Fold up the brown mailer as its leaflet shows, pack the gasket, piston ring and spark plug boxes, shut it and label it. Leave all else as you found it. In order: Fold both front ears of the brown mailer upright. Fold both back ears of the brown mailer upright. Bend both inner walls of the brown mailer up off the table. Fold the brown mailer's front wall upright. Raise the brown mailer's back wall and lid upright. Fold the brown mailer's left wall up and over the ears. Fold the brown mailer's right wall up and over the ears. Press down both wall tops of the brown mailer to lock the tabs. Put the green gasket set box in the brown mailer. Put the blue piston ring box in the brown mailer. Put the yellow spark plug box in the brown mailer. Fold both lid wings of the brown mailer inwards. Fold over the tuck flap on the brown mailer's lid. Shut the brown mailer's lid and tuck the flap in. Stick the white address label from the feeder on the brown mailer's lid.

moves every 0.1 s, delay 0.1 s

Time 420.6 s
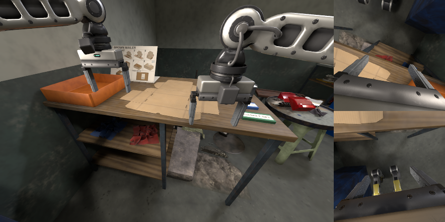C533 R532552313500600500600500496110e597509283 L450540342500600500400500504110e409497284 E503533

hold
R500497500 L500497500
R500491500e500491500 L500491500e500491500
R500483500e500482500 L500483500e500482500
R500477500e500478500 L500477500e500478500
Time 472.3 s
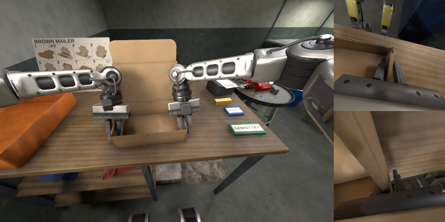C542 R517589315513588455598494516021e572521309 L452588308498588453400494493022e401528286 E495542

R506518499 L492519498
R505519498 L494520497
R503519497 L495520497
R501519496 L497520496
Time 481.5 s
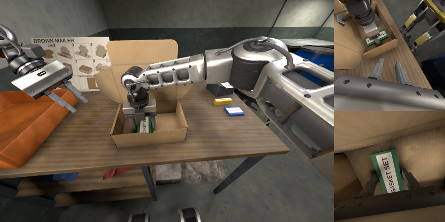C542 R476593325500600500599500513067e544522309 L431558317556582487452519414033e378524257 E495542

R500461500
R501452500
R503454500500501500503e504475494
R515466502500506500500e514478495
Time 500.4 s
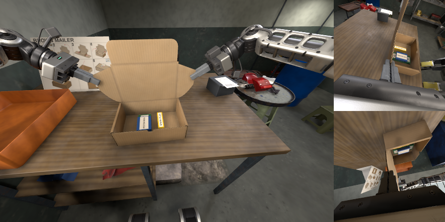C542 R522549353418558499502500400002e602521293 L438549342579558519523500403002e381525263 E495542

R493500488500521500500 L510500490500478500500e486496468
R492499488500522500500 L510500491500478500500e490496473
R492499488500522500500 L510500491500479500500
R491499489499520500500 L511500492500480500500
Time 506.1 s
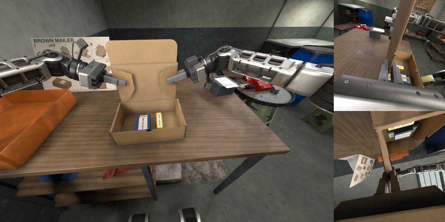C542 R499551351407535488513500401009e594532300 L461551346593535512512500401009e386530271 E495542

L507500500500500500495
hold
hold
hold
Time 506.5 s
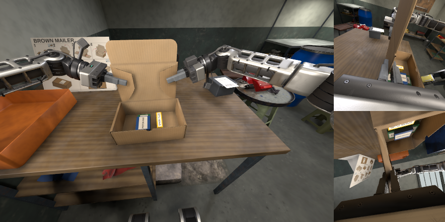C542 R499551351407535488513500401008e594532300 L461551346593535511511500401008e387530272 E495542

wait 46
L506500500500499499522
hold
hold
hold
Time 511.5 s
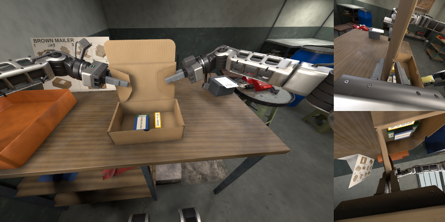C542 R497551350407534488513500401008e593532300 L463551346593534511511500401030e387531272 E495542

L494500498500499500529
L486500493
L478499489500500500516e489497485
L471497488e488497483
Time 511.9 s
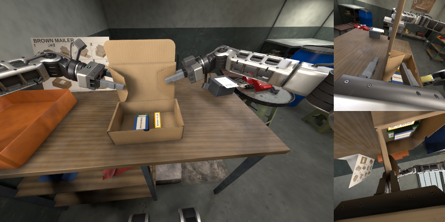C542 R497551350407534488513500401008e593532300 L459551344593534512512500401073e385531270 E495542

L470493491e490495484
L472486495e493496488
L479475499500500500490e497492494
L489464503
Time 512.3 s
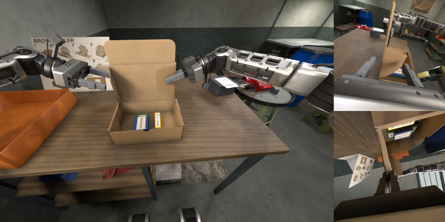C542 R497551350407534488513500401008e593532300 L446546341593534512513500401075e381529264 E495542

L497455506500500501487
L500453506
L503455510500500500496
L509460517
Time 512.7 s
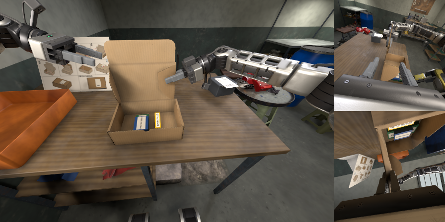C542 R497551350407534488513500401008e593532300 L445527343593535512513500401052e383522266 E495542

L516464521
L519468523
L521477519
L525492512e516492512
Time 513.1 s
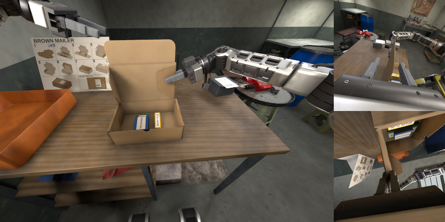C542 R497551350407534488513500401008e593532300 L452511352593535511512500401052e393515276 E495542

L527502508500499499497e509496507
L528507505
L522507503500500500500
L510504501
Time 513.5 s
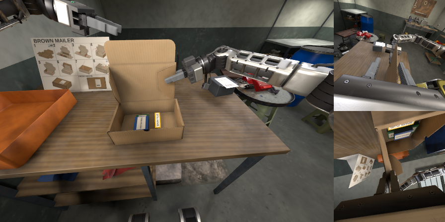C542 R497551350407534488513500401008e593532300 L463512355593534512513500401049e398513281 E495542

hold
hold
hold
hold
L497504500500501500500
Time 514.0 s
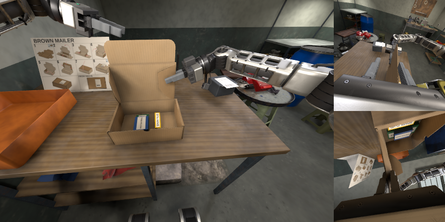C542 R497551350407534488513500401008e593532300 L465513355593534512513500401049e399513281 E495542

L495508501500502500500
L496507501
L499504499
L500503497
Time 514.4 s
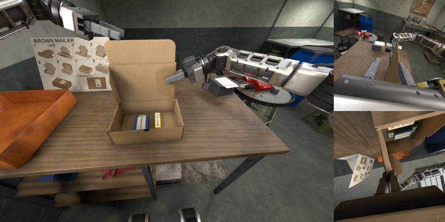C542 R497551350407534488513500401008e593532300 L463515356594534510511500401049e399515282 E495542

L500503496
L500504494
L501504491500500501503
L501506488500500501503
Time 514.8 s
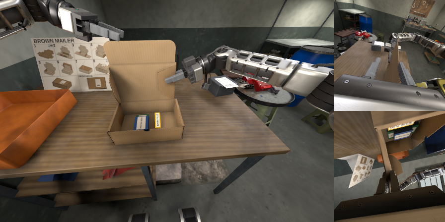C542 R497551350407534488513500401008e593532301 L463515353594534511511500401052e397515280 E495542

L501507486500501501506
L501510486
R500499502499501500495 L501512487498501501508
R500499502499501500495 L500516489496501501500
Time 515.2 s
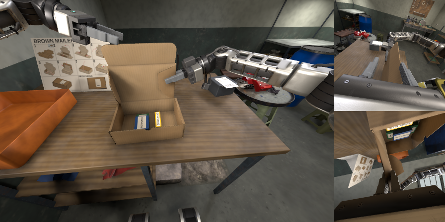C542 R497551350407535488513501401010e593532301 L464517348594533510511499401066e392516276 E495542

R500499502499501500495 L499518491495500501507
L499519492493500501500
L498518493491501501503
L497519495490501500500
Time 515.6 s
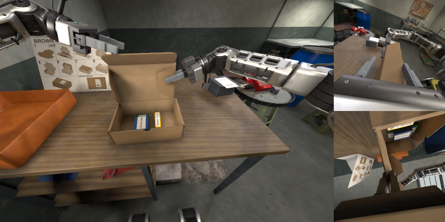C542 R497551350407535488514501401008e593532301 L464523344594533507511489401076e389519273 E495542

L496519497490501500500
L496519498490500500500e500502501
L497518498489500500500
L498517497488501500500
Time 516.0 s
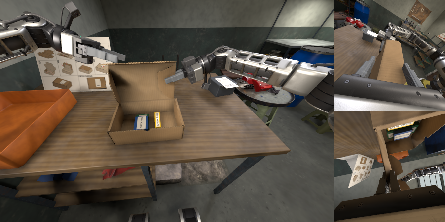C542 R497551350407534488514501401007e593532301 L463530342595532502511474404076e389521273 E495542

L498519497486501500500
L498518498485500500500
L497517500485500499495
L496516502485500499500
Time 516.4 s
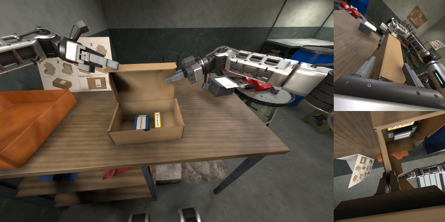C542 R497551350407534488513500401007e593532301 L462536341595530495510454412076e390523275 E495542

L496515503487500500482
L497511504495500501500
L497508503503501501500
hold
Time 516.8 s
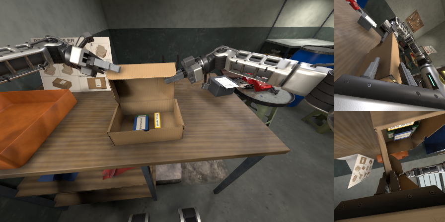C542 R497551350407535487514500401007e593532301 L461540343596527491509443418053e392525278 E495542

hold
L499503501
hold
R501500501500501500523
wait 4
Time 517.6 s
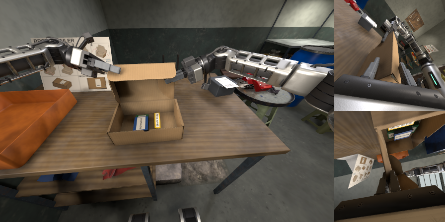C542 R497551350407534487513500401007e593532301 L461540343596528491508445417053e392526278 E495542

hold
L499502500501500501500
hold
R500500499500500500529 L499502501
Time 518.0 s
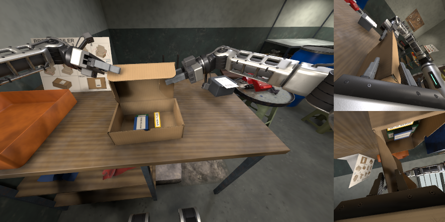C542 R497551351407534488513500401030e593532301 L461540343596528491508445417053e392526278 E495542

R505500495
R511500492500501500515
R518499492
R525498495
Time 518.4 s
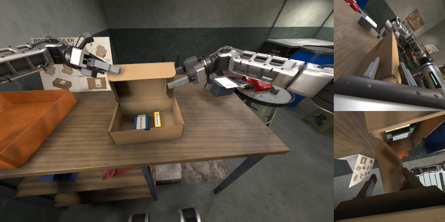C542 R500551349407534489512500401074e596532299 L461540343596528491508445417053e392526278 E495542

R529497499
R528496501e511496491 L499503500501500501500e500500501
R517497501 L500504495505499502500e493498493
R505500501502498499488 L500505490509499502500e487497485
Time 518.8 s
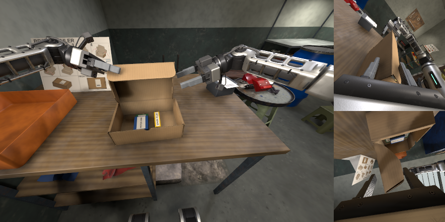C542 R512549348407534489512500401074e603531294 L461540343596528491508445417053e392526278 E495542

R502506506511489496500 L500505488511499502500
R505512512521480492486 L499506488512500502500
R505515514526477490500 L499506488512500502500
R505515514527477489486 L499507488512499502500
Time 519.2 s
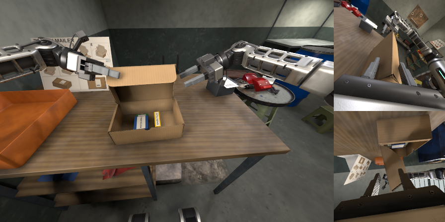C542 R514552350411542481528515405048e598531298 L461541338595531497510459409053e386525271 E495542

R504516514527476489500 L499507488512500502500
R502518514527476489489 L500508488512500502500
R498519512527477490500 L500508488512500502497
R496519511527477490490 L500509488512500502509
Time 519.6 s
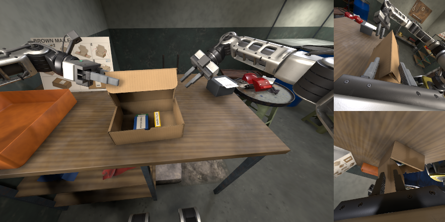C542 R516559356429565474563543435023e584528305 L462543333595532504512476404053e381526265 E495542

R492521510527476489500e481491507 L500509488511501502500
R487522509527476489494 L500510488511501502500
R482521508526477490500 L500511489511500502500
R477520505523480491500 L500511489511500502500
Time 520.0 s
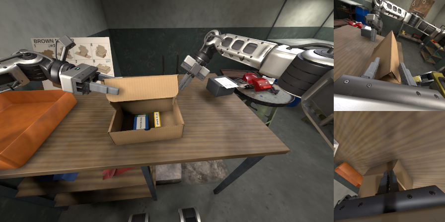C542 R512568361449584482586549483004e576526308 L462547328594533509512494401053e378529258 E495542

R469516500514488495500 L500511490511500503500
R462512496505496498500 L500512490511500503500
R456510493 L499512491511500502500
R452510492 L499513492511500502500
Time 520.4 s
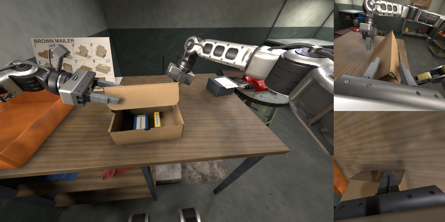C542 R499575361459591493590542511004e568526310 L463550323593534515512512401053e375531253 E495542

R452509491 L500513492511500502500
R454506490 L500512492510500502500
R458504487 L499508495506500501500
R461502485e476496497
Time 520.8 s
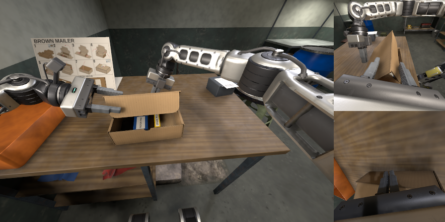C542 R478579357459591493590542510004e553528311 L463555319592533521512528405053e373533248 E495542

R471501486
R482499488
R492499493
R496500496500500501500
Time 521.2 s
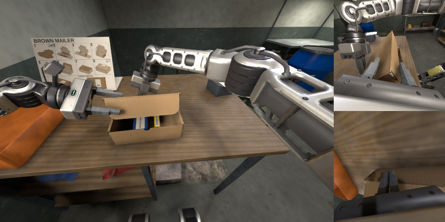C542 R466579351459591493590542510004e545526310 L463555319592532521511530405053e373533247 E495542

hold
hold
R497501499499498500500 L501507499504498501510
R495501499499496500500 L501513496509496502500
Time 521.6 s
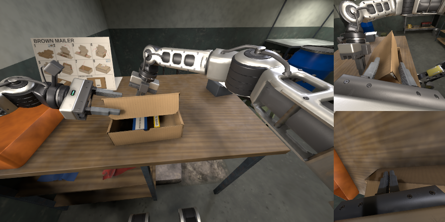C542 R465579350458591494590542510004e545526310 L463555318592532521511529405053e373533247 E495542

L501515494511497502500
L500515494512499502489
R500501500 L500515494512499504500
L501515494510499505510
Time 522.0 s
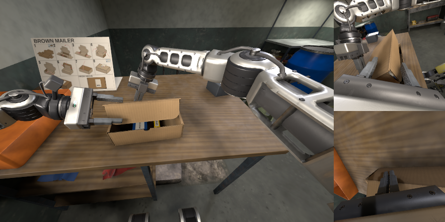C542 R464579350459591492590542513004e543527310 L464561316591531529513544411058e372535242 E495542

L501513491501500508500
R503499502 L500511489492502510507
R518487509501505501500 L499510489489503512500
R534474517502509502500 L499514489488505513500
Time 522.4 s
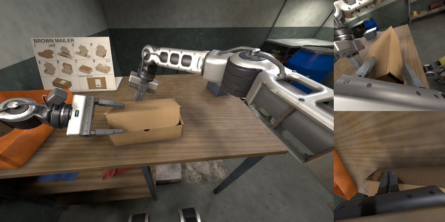C542 R464579350459591492590542513004e543527310 L464566313587539530508549413077e372534240 E495542

R543472519502511503500 L498519490487507514500
R545477516502513503505 L498524490487509515500
R549485511502515503500 L497529490485510516505e508491525
R553492507502516503505 L497535489483511516500e509491528
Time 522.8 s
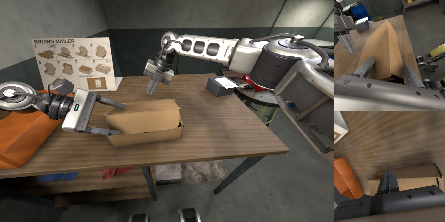C542 R482568358454589502589546499008e561521310 L463566312581555522496542409080e372531245 E495542

R555496506502517503500 L498539489484509513500
R554497506502517504504 L499544489
R553497507502516504500e547496476
R489504502499497499500e491499504 L499502503499500500500
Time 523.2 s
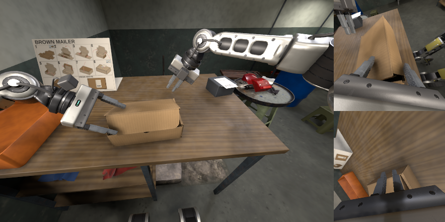C542 R506565360452586519583551479017e586519304 L462566312577561516487540409080e373529249 E495542

Re471504516
hold
L502505498498500502490
L501505498498501501490
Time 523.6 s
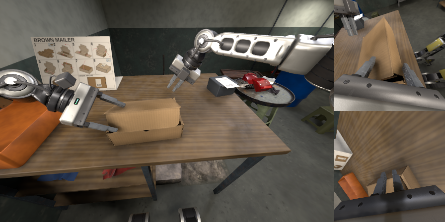C542 R504566360452586517584550480017e585519304 L462565313578560517488541410075e374529247 E495542

L500504499498501500506
hold
hold
R481508500498489497493 L500501500500500501494
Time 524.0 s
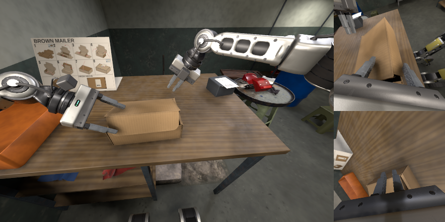C542 R503566360452586517584550480017e585519304 L462566312578561516488540409075e373529247 E495542

R462516500496478494490
R455520499495474494500
R457517497496475495500 L500500501500500500497
R458516493497485497500 L500497501
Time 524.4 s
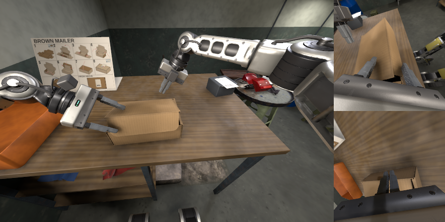C542 R491571359456590500590544502005e567523309 L462566312577561516487540409070e374529247 E495542

R457515490499495499500 L500495501500500500497
R459514488 L501493501
R461512487 L501492501
R470509486 L501493501
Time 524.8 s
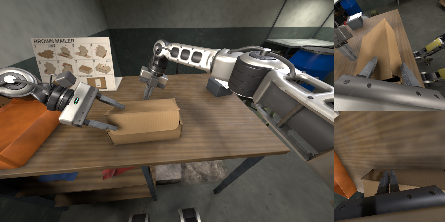C542 R472577355459591491590542513005e547527310 L462564312577561516487540409064e374528248 E495542

R482505487 L501494501
R492502493 L501496501
hold
hold
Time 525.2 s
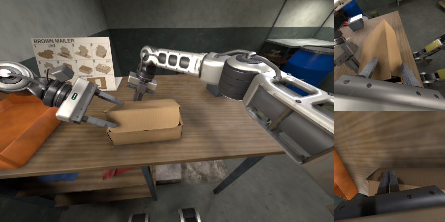C542 R463580350459591492590542513005e542528310 L462561312577561516487539409064e374528248 E495542

hold
L499499504500500500496
L497497508500500500494
R500500499 L497500509
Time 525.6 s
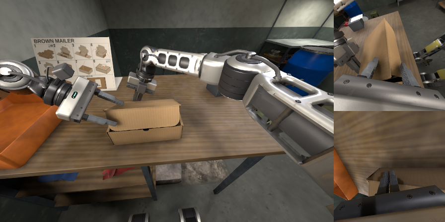C542 R462580350459591492590542513005e542529310 L462561313578561515487539409059e374528249 E495542

L498504509
L499507506
L499510503
L499511500
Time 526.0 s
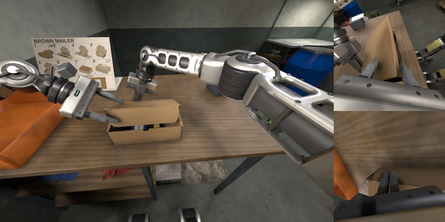C542 R462580350459591492590542513005e542529310 L461562316578561515487539409059e375528251 E495542

L499511499
L500511498
L500510498
L499508499500500500497
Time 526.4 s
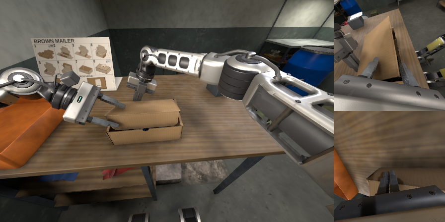C542 R462580350459591492590542513005e542529310 L461566315578561516487540409059e374529250 E495542

L499505500500500500496
hold
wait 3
R500500500500500500500 L500500500500500500500
hold
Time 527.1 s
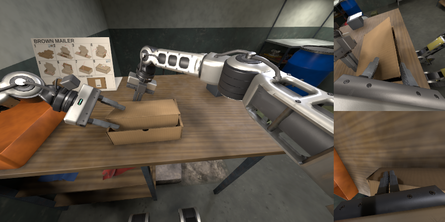C542 R462580350459591492590542513005e542529310 L461567315578560516487541410057e374530249 E495542

hold
hold
hold
L501503494500498496513
R503498501500501500500 L502505488500496492519
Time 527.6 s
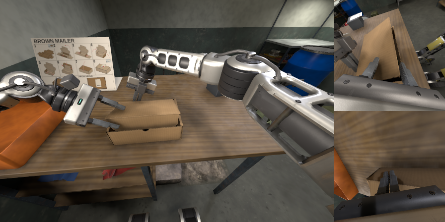C542 R462580350459591492590542513005e542528310 L461567315579560517488541410056e374530249 E495542

R518487508501504501500 L502506486498498493500
R536475516501508502500 L501507489496500498500
R545472519501511503500 L500511492494503505500
R546476516502512503505 L499512495492506510500
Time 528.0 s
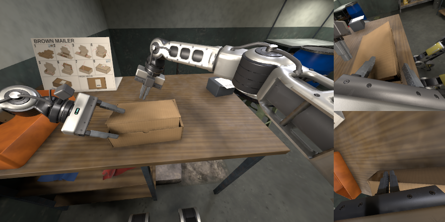C542 R473573355456590497590544505005e550525310 L462570309582555517493539408076e372532244 E495542

R549484511502514503500 L498512497492507512500
R553491507502516503503 L497512498493507511500
R555495505503517503500 L498511499495505506500
R555495504502517503504e553494479 L499510499498502502500
